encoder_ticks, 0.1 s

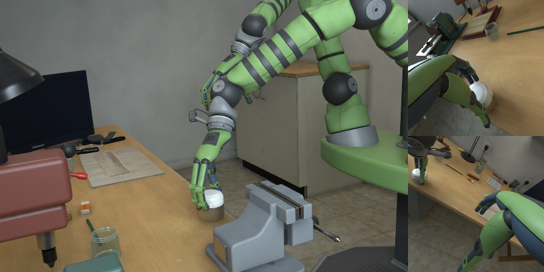R joints -13 2 4 123 127 -33 -130, 532 -191 209, 0 0 -100, 100 0 0, 118, tips 15 -28 141, 23 110 144, 6 110 144. L joints -26 50 -8 83 -61 54 100, 740 97 51, 0 1 -100, -72 -69 0, 84, tips 15 9 143, 23 -90 144, 6 -91 144. Torso joints 324. Camera 1087 915 413, -37 -90 -24, -91 40 -7
1902,2069,2096,3450,3490,1669,574,118,15,-28,141,23,110,144,6,110,144,1756,2616,1951,2987,1356,2658,3187,84,15,9,143,23,-90,144,6,-91,144,324

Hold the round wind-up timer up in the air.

1902,2069,2096,3450,3490,1669,574,118,15,-28,141,23,110,144,6,110,144,1756,2617,1951,2987,1356,2657,3189,84,15,9,143,23,-90,144,6,-91,144,324
